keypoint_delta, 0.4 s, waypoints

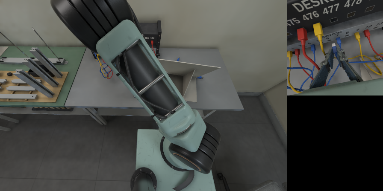R -138 559 615, 1 86 51, 100 0 -2, 13. Base. Camera 1405, 0 87 49, 100 0 0

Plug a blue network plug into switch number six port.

R487509509512501500486501501
